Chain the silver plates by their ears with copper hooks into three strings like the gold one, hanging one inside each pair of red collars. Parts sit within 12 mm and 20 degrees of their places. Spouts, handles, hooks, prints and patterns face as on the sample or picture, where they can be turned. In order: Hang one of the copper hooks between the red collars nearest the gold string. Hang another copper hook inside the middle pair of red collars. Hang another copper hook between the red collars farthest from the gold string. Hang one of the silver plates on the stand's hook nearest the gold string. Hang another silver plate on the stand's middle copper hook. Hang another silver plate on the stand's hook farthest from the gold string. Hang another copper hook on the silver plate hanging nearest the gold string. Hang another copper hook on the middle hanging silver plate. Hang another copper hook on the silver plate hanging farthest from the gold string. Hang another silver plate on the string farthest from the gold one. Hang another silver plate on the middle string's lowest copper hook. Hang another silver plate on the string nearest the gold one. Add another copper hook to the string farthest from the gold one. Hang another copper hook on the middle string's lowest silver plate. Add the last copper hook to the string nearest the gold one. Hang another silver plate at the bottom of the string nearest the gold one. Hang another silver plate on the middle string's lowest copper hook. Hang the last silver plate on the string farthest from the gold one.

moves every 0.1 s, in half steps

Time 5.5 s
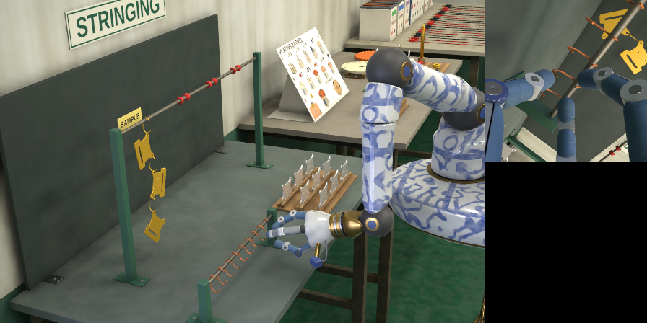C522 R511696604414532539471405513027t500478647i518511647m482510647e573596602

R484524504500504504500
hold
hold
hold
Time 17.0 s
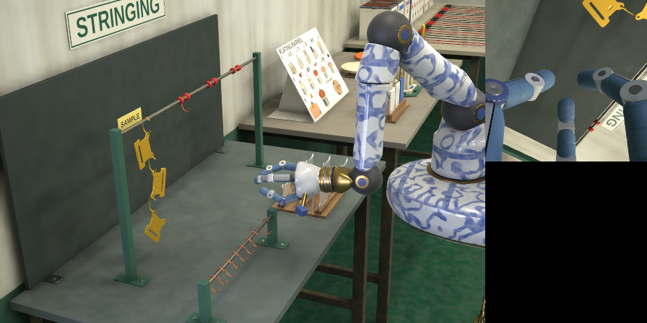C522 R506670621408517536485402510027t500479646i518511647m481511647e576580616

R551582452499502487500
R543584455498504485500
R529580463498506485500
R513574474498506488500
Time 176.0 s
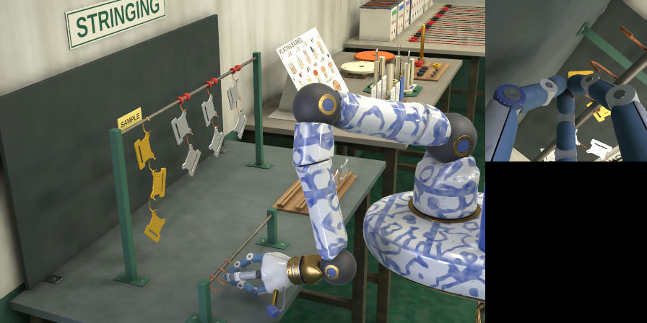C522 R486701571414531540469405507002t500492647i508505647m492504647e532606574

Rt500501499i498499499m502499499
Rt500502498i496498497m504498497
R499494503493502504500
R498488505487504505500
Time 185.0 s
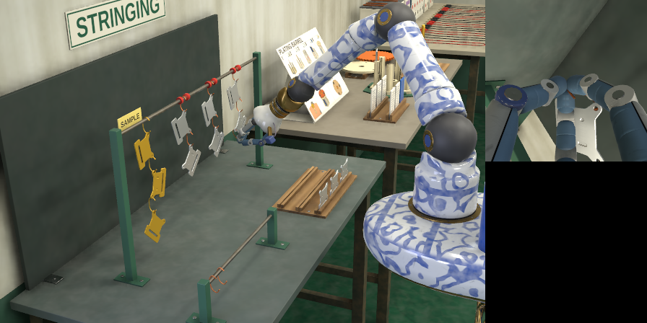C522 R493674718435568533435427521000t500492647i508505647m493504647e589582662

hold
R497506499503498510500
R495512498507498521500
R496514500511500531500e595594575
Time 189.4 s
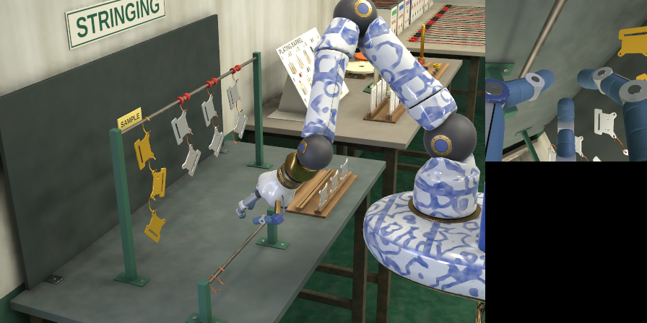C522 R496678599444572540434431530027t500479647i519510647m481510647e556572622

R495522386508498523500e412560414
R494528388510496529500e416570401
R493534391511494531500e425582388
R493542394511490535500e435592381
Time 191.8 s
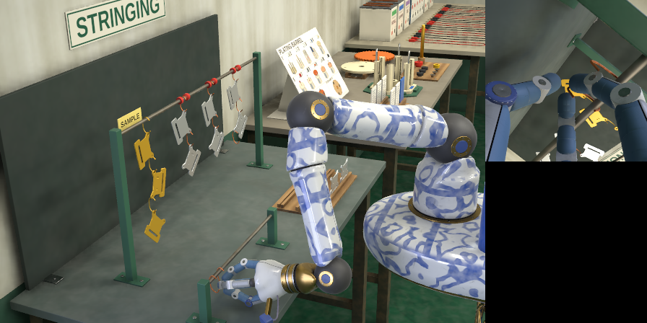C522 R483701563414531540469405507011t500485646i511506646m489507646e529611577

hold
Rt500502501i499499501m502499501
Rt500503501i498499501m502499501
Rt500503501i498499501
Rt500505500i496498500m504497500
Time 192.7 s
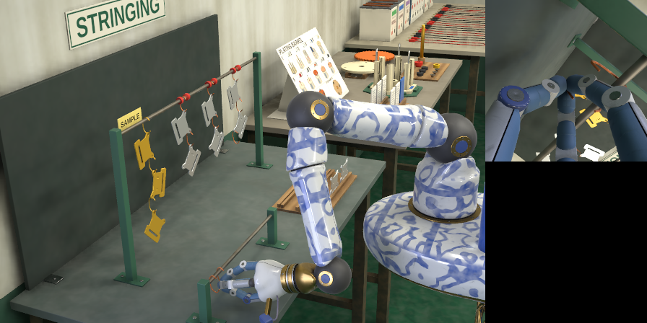C522 R482701563414531540469405507000t500493647i507504648m492505648e529611577

R498488505487504505500
R497490511488504500500i497499498m503498498
R495494512493502495500
R492500514494500490500
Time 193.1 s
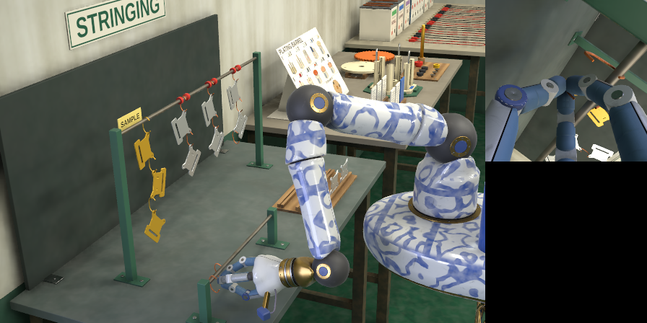C522 R482700565415534540469406515000t500492647i507504646m492504646e530608581

R492504509493500483500
R495510507491500475500
R501516502488500470500
R511518496485500469500
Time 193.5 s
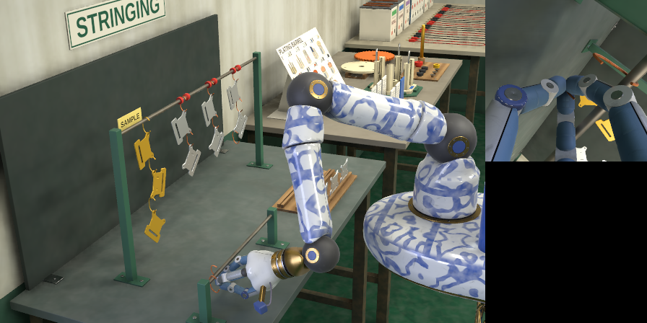C522 R481702566421549537455413520000t500492647i507504647m492504646e530603587

R524516489486500471500
R535506485488500475500e505482529
R538492483491500480500e509476520
R538474483e514468508
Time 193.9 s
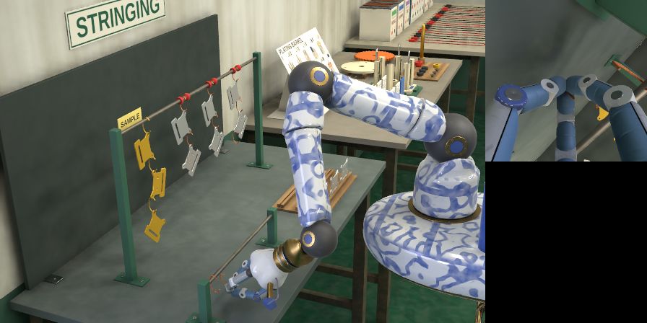C522 R487704563431565532441424528000t500492647i507504647m492504646e532598593

R536460482
R524440489499500498500
R511428496
R503448501
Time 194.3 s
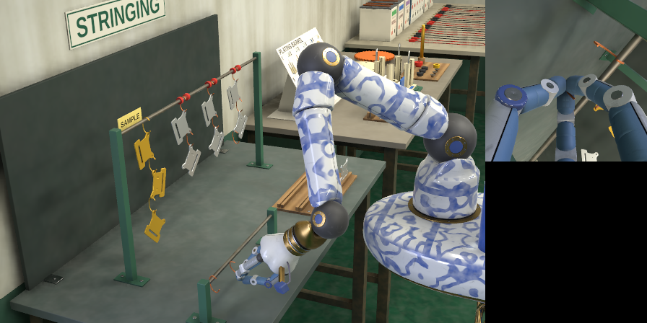C522 R493692560433567531439426528000t500492647i507504647m492504646e537588594

R500478500
hold
hold
R502478540511502499500
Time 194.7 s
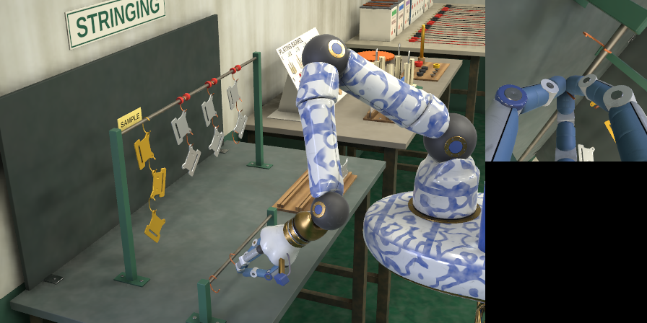C522 R493690560433567531439426528000t500492647i507504647m492504646e539586594

R504458580519504496500e530458536
R504452604520504495500e539450549
R500460606520502495500e541454548
R494468607518502495500e543460547
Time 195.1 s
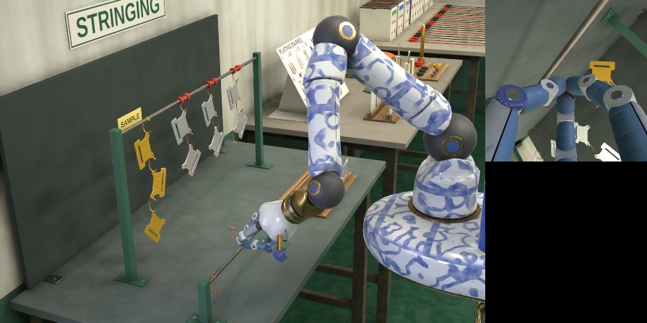C522 R493681579435564540437425519000t500492647i507504647m492504646e546577603

R493474610513502495500e541464548
R490484612511500496500e538470547
R487490611510500497500e536478546
R484494610505500497500e535484549
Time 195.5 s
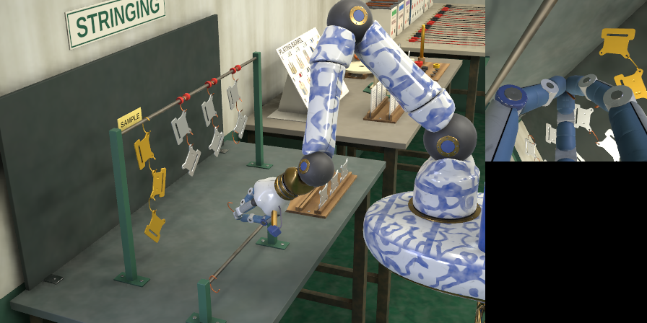C522 R491677603437563546435425513000t500492647i507504647m492504646e554570613

R483498611502500496500
R484502613
R483504611497498499500
R483504611494498501500
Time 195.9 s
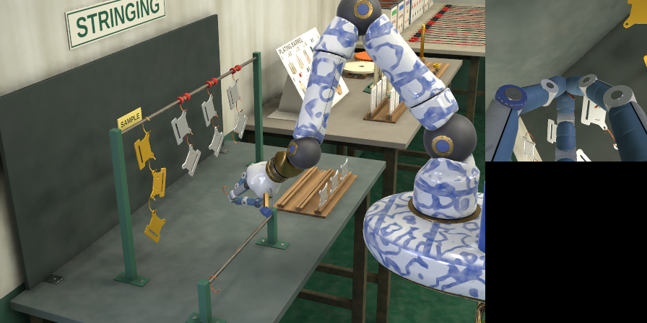C522 R487678626438563546434426512000t500492647i507504647m492504646e561568623

R481504612492498502500e530504561
R483504611492498502500e531510563
R484502613489498504500e534512564
R485500612488500507500e538514563
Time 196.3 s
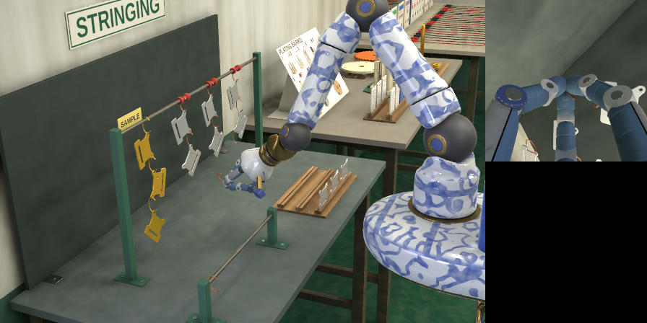C522 R483678650436565541435426516000t500492647i507504647m492504646e567570635

R487498611486500508500
R487496606484500509500
R485492598484500509500
R476490576488500507500
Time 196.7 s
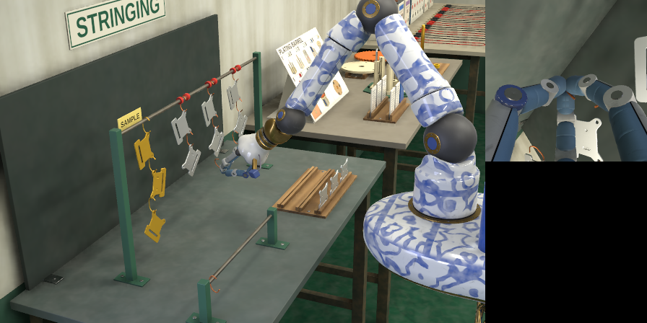C522 R481677672433565535439425524000t500492647i507504647m492504646e575574648

R467490551t500502499i497500499m503500499
R460490534499500503500
R459490525
R474492515
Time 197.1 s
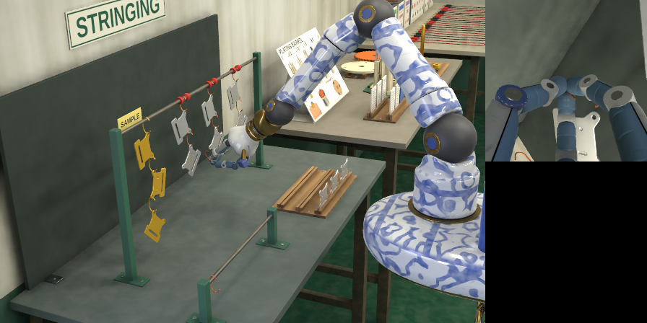C522 R473675681431565533440424525000t500493646i507504647m492505647e573577650

hold
hold
R500500500
hold
R498500505500502504500
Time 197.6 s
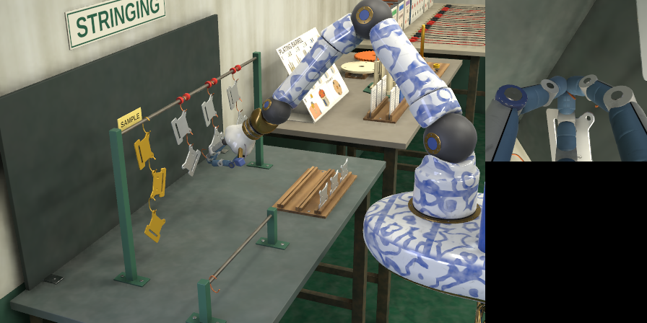C522 R472675681431565533440424525000t500493646i507504647m492505647e572577649

R499500510501504511500
R501498513
R504496511
R506496506
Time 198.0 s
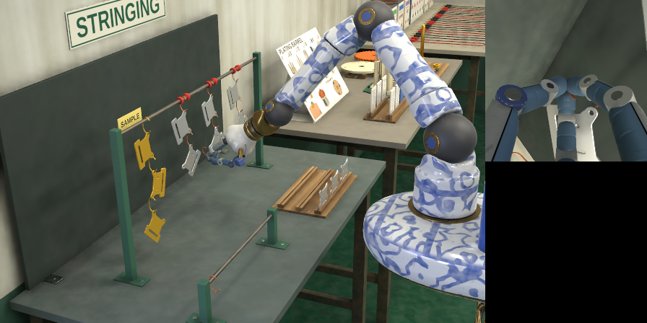C522 R472675684429561535444421526000t500493646i507504647m492505647e574579653

hold
R504498500
R505500497
hold
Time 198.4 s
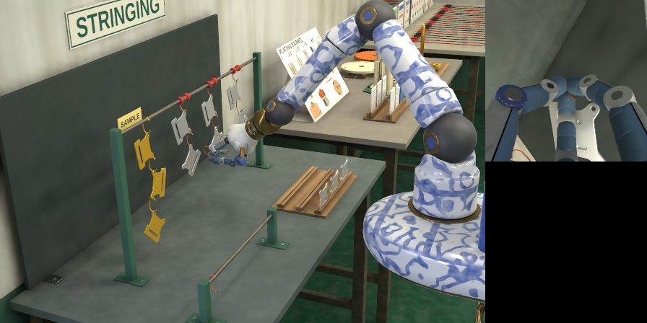C522 R473674684429561535444421526000t500493646i507504647m492505647e575579653

hold
hold
R502498499
R504498500
R504498500
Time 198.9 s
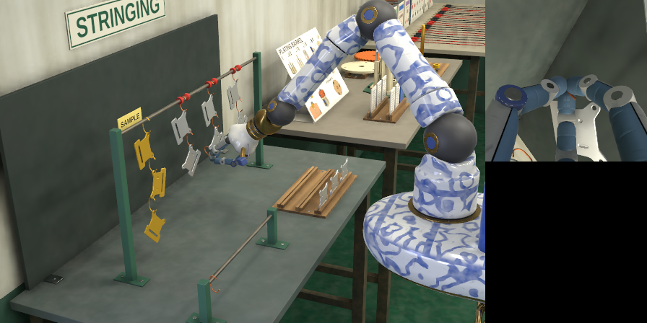C522 R474674684429561535444421526000t500493646i507504647m492505647e575579653

R503500498
R505500497
R507500496
R508498498
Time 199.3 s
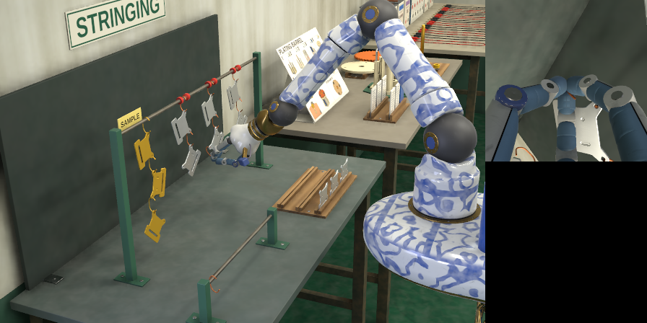C522 R475674683429561535445421526000t500493646i507504647m492505647e576578653

R505500497
R503500498
hold
hold
R500506500508500514500e519532542
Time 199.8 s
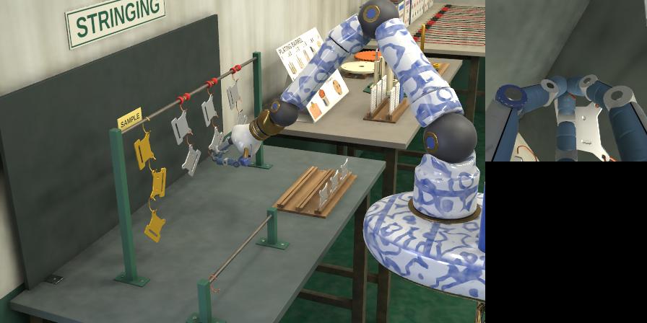C522 R475674683429561535444421526000t500493646i507504647m492505647e577578653

R498512501514498529500
R497512502516498537500
R493510499517500538500
R492510498518500540500
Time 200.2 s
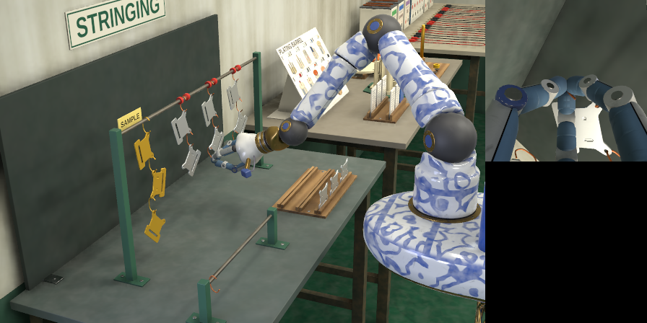C522 R475676683418541540463409516000t500493646i507505647m492505647e582592667

R494510501517500538500t500501500i498499499m502499499
R496506500512498525500t500501500i499500500m501500500
Rt500499500i501500500m499500500
Rt500498500i501501500m499501500
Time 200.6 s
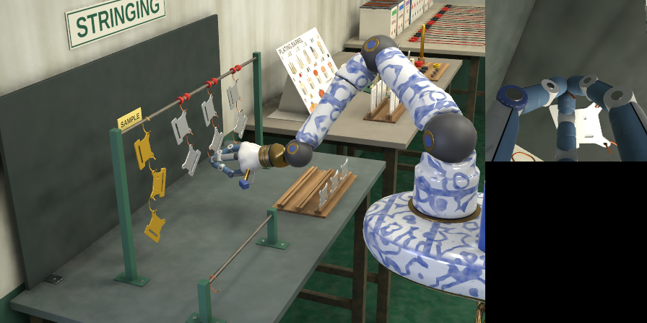C522 R473677684412522543479403508001t500492647i507505647m492505647e582604673

Rt500497500i502501500m498501500
Rt500497500i502502500m498502500
Rt500494500i505503500m495503500
Rm496502500
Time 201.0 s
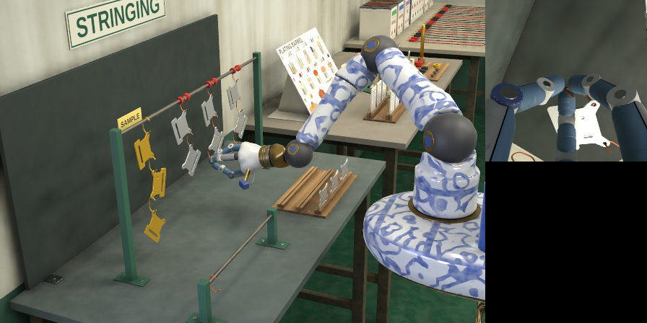C522 R473677684412522543479402508008t500488647i510506647m489507647e582604673

hold
hold
Ri501500500
hold
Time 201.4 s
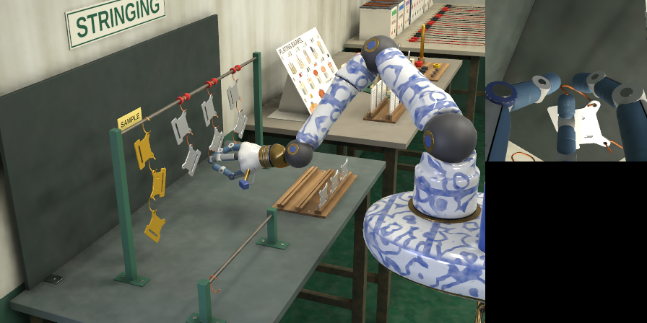C522 R473677684412522542479402508015t500485647i513508647m487508647e582604673

hold
R518500492
R538500481
R550498471497500499500e527488503
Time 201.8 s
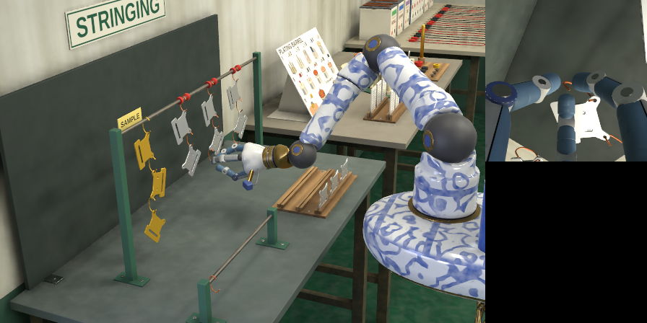C522 R477677682412522542479402508015t500485647i513508647m487508647e584603674

R547498462495500496500e525482500
R535496444489498488500
R517496421482494480500t500498500i502501500m498501500
R503496404476492474500t500494500i506503500m495503500
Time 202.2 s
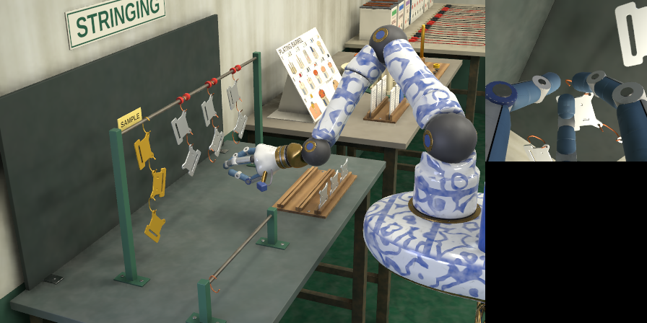C522 R484677670414532539472405515015t500485647i513508647m486508647e587596671

R495494395474494471500t500494500e469428446
R496494392476496470500
R498492391478498473500
R501492392482500476500
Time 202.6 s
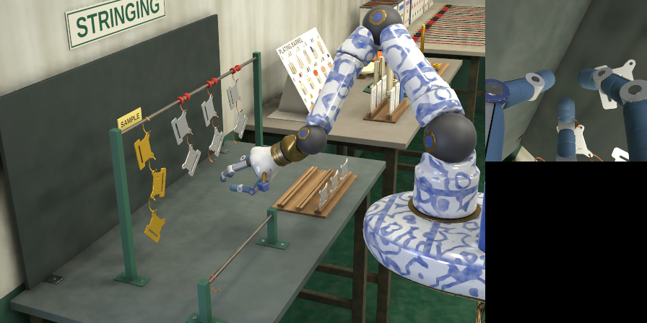C522 R484676648421554529454416529027t500479647i519511647m482511647e579582659

R505492391485502478500e462448425
R507492390491502480500e463458427
R509492391492502482500e462466429
R509494391496504484500e459474431
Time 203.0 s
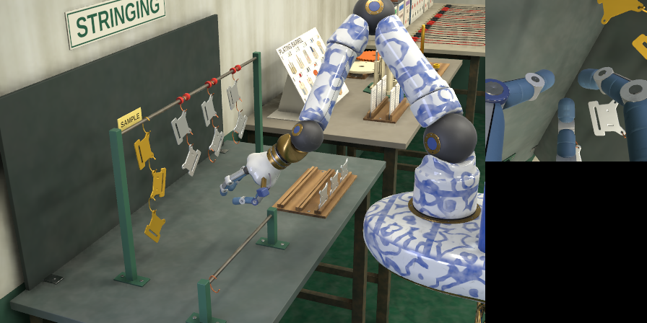C522 R485675624429566524443426537027t500479647i519511647m482511647e571573644

R511496390498506488500e455486436
R511500390501504493500
R511502390502504496500
R511506390507504501500
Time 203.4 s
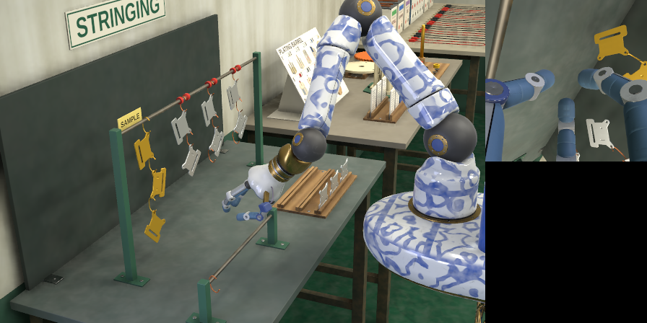C522 R488675601434570527441430539027t500479647i519511647m482511647e561572630

R510510388509504504500e426532430
R508516389511502507500e419546422
R508522392514502513500e419554406
R505530391517500518500e422566388
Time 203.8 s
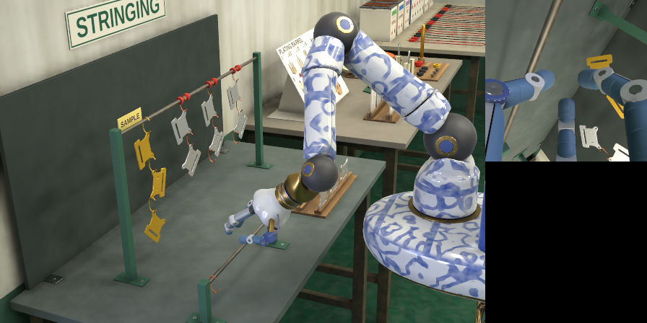C522 R490678578431565534445424534027t500479647i519511647m482511647e545580613

R503536392517498522500e430578377
R498544395519494529500e441590368
R495550402521492532500e458598365
R490554418520492530500e474598381
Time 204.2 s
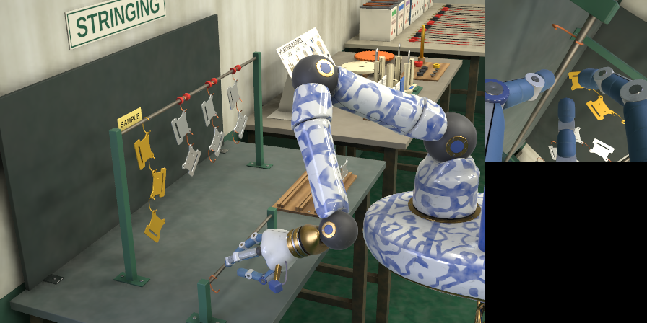C522 R489687557420546540460411522027t500479647i519511647m482511647e532598587

R486554439515494526500
R477550467508496518500
R472542491505496509500
R480524505
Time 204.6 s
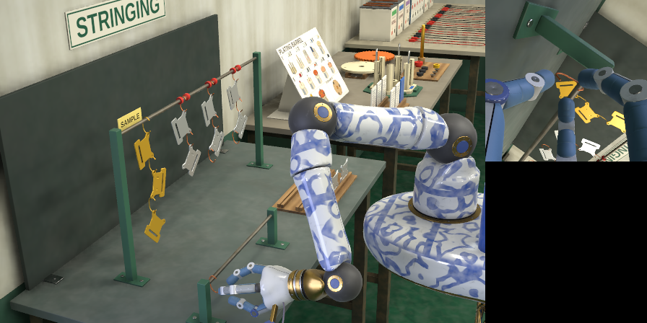C522 R485697549414531541472405513027t500479647i519511647m482511647e530613573

R493508504500498500500
hold
R500500500
R499500503t500503500i497498500m503498500
R496506514502492499500t500505500i495497500m505497500
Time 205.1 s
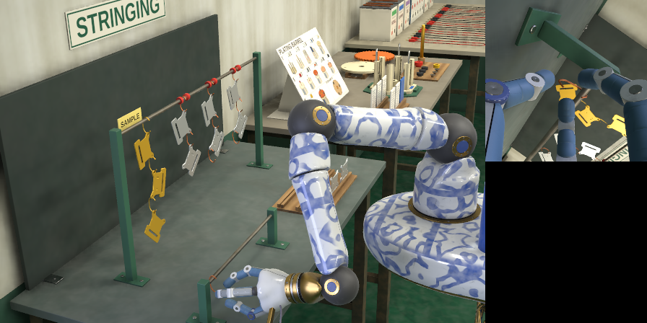C522 R484698549414531540472405513026t500479647i519511647m482511647e530614573

R494510526503486498500t500505500i495497500
R489512529503482498500m502498499
R488510523505482497500t500503499i496498498m504497498
R487508517505484497500t500502500i498499500m502499500
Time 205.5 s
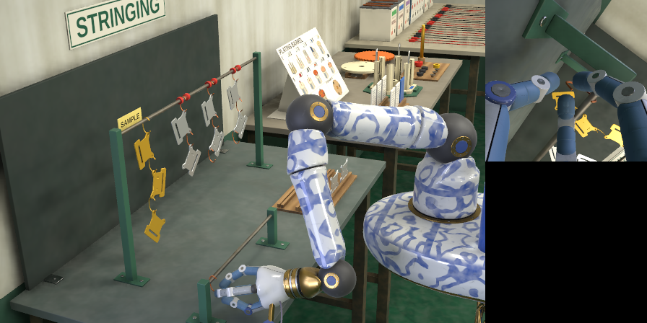C522 R482700554410531531469405507015t500484647i514508647m486508646e529612577

R488506511505488497500t500502499i497498498m503498499
R488504507503492498500
R490502503t500501500i500500501m500500501
R494502501500498500500t500500501i501501501m499501501
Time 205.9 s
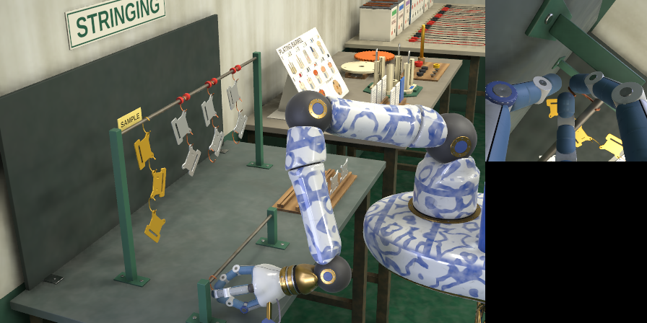C522 R479701555409531526468405502010t500486646i511506646m489506646e529611579

R498500501
hold
Rt500503500i498499500m503498500
Rt500505500i496498500m505497500
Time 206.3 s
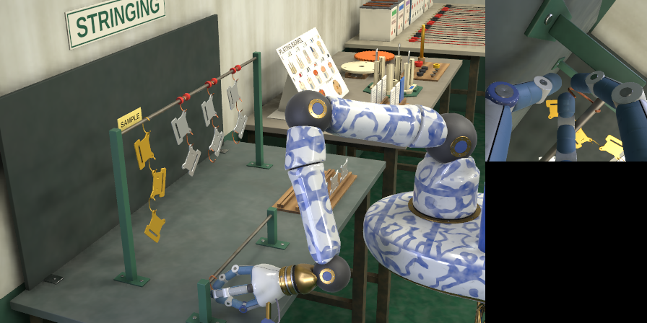C522 R479701555409531526468405502011t500487647i512507646m488507647e529611579

Rt500505500
Rt500505500i496497500m505497500
Rt500505500i496497500m505497500
Rt500505500i495497500
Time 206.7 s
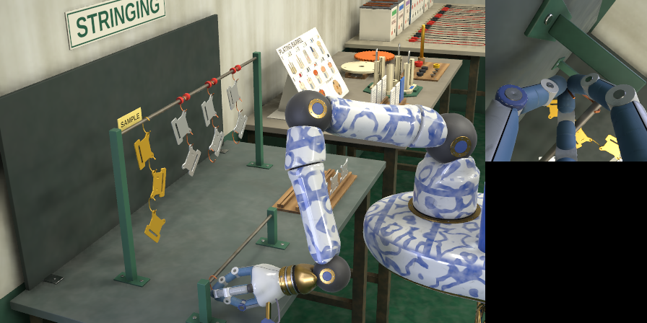C522 R479701555409531526468405502001t500492647i508505647m493504648e529611579

Rt500502498i497498498m504498497
hold
R500500500498502501500
R500494504493508504500
